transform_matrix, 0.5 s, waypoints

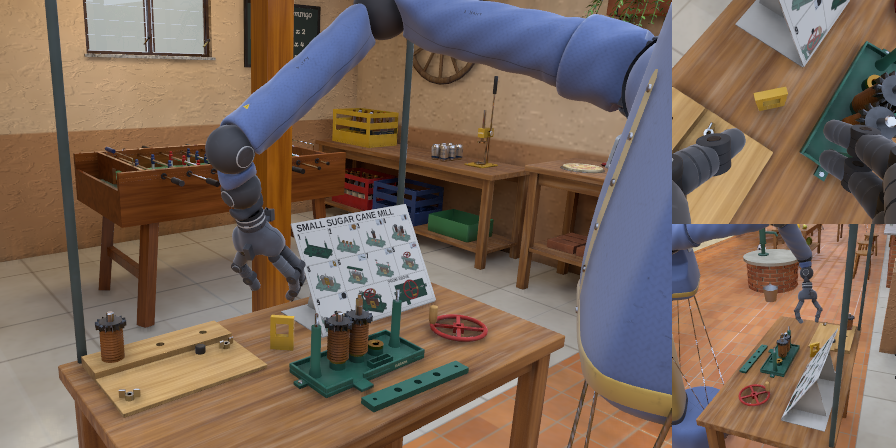R 780 -302 198, -4 -44 -90, -100 0 5, 71, tips 0 -48 177, 15 46 178, -15 45 178. Base. Camera 220 802 685, 34 -90 -27, -93 -36 3
matrix: 0.018 -0.999 -0.044 0.780 -0.899 0.003 -0.438 -0.302 0.437 0.047 -0.898 0.198; gripper: 0.071; thumb: 0.000 -0.048 0.177; index: 0.015 0.046 0.178; middle: -0.015 0.045 0.178
base: 0.000 0.000 0.000

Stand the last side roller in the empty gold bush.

matrix: 0.412 -0.888 0.207 0.962 -0.774 -0.460 -0.434 -0.222 0.481 0.019 -0.877 0.201
